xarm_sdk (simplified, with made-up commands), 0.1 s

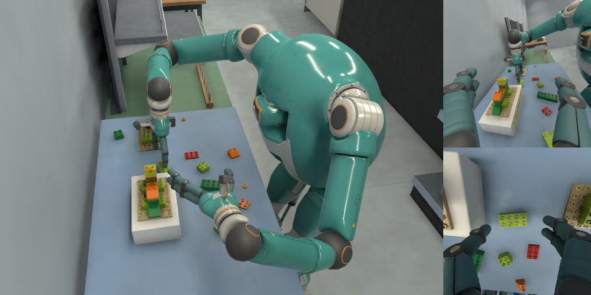R 446 -167 69, 7 3 -100, -16 -99 -4, 87, tips 0 -54 146, 12 51 147, -12 50 147. L 446 163 245, -5 -100 -7, -97 6 -24, 126, tips 0 75 145, 12 -74 147, -12 -74 147. Base. Camera 717 828 907, -34 -70 -63, -90 44 0
right.set_servo_cartesian([445.5, -166.5, 69.2, -177.8, -3.8, -9.2])
right.set_gripper_position(587)
right.move_thumb(0.0, -53.8, 146.1)
right.move_index(11.5, 50.8, 147.0)
right.move_middle(-11.5, 50.0, 146.7)
left.set_servo_cartesian([445.7, 163.3, 244.6, -106.0, -75.3, -167.2])
left.set_gripper_position(850)
left.move_thumb(0.0, 75.2, 145.4)
left.move_index(11.5, -74.1, 146.5)
left.move_middle(-11.5, -74.1, 146.5)
base.move(0.0, 0.0, 0.0)

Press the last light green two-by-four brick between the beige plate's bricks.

right.set_servo_cartesian([443.9, -159.6, 55.2, -179.9, -0.5, -9.1])
right.set_gripper_position(585)
right.move_thumb(0.0, -50.8, 146.1)
right.move_index(11.5, 49.8, 147.0)
right.move_middle(-11.5, 50.1, 146.7)
left.set_servo_cartesian([445.1, 163.0, 244.8, -105.9, -75.3, -167.4])
base.move(-0.1, 0.1, 0.0)
